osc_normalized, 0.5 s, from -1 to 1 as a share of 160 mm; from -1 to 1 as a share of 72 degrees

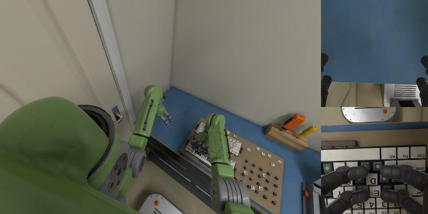R 489 30 26, -22 0 -97, 2 100 0, 14, tips 18 -15 131, 18 15 131, -18 15 131, -18 -15 131. L 489 333 133, 21 0 -98, 0 -100 0, 126, tips 18 74 147, 18 -74 147, -18 -74 147, -18 74 147. Base. Camera 97 47 791, 53 38 -76, 58 -81 0

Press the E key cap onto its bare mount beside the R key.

[-0.018, 0.002, -0.038, 0.000, 0.000, 0.000, 0.97, 0.000, -0.008, -0.007, 0.000, -0.011, -0.006, 0.000, -0.012, -0.007, 0.000, 0.012, -0.007, 0.000, 0.000, 0.000, 0.000, 0.000, 0.000, -1.00, 0.000, 0.000, 0.000, 0.000, 0.000, 0.000, 0.000, 0.000, 0.000, 0.000, 0.000, 0.000, 0.000, 0.000, 0.000]
